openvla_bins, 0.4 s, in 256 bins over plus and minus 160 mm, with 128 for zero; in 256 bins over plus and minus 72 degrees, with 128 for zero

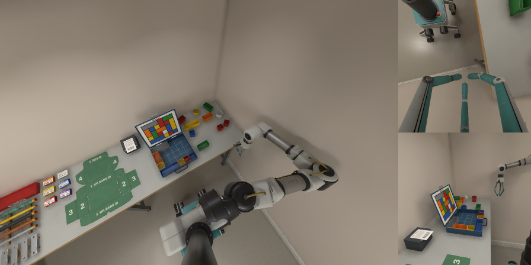R 313 150 1093, 0 49 87, 23 -85 48, 18, tips 0 -15 200, 13 8 200, -13 8 199. Base. Head -25 60. Camera 1985, -1 -49 -87

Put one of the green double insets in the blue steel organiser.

128 128 128 128 128 128 26 128 128 128 128 128 128 128 128 128 124 125 133 128 128
